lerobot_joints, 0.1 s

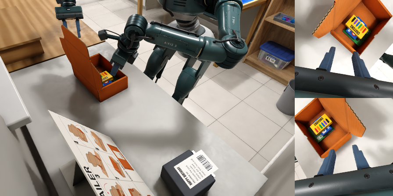R joints 74 58 -73 98 97 -62 -25, 528 -207 173, 27 50 -82, 87 -49 -1, 40. L joints 74 40 -68 93 90 -79 -11, 522 121 179, 11 -41 -90, -87 -48 11, 40. Torso joints 334. Base. Camera 861 638 653, -49 -49 -72, -74 67 5
{"right_j1.pos": 73.9, "right_j2.pos": 58.0, "right_j3.pos": -73.2, "right_j4.pos": 98.1, "right_j5.pos": 96.6, "right_j6.pos": -62.5, "right_j7.pos": -25.2, "right_grip.pos": 37, "left_j1.pos": 74.5, "left_j2.pos": 40.3, "left_j3.pos": -68.3, "left_j4.pos": 92.7, "left_j5.pos": 89.6, "left_j6.pos": -79.0, "left_j7.pos": -10.6, "left_grip.pos": 37, "t1.pos": 334.0, "forward.pos": 0.0, "left.pos": 0.0, "turn_left.pos": 0.0}

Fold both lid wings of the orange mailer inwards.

{"right_j1.pos": 76.3, "right_j2.pos": 51.1, "right_j3.pos": -70.0, "right_j4.pos": 80.9, "right_j5.pos": 107.5, "right_j6.pos": -75.6, "right_j7.pos": -52.2, "right_grip.pos": 37, "left_j1.pos": 74.0, "left_j2.pos": 40.4, "left_j3.pos": -63.8, "left_j4.pos": 81.8, "left_j5.pos": 97.8, "left_j6.pos": -81.7, "left_j7.pos": -39.8, "left_grip.pos": 37, "t1.pos": 334.0, "forward.pos": 0.0, "left.pos": 0.0, "turn_left.pos": 0.0}
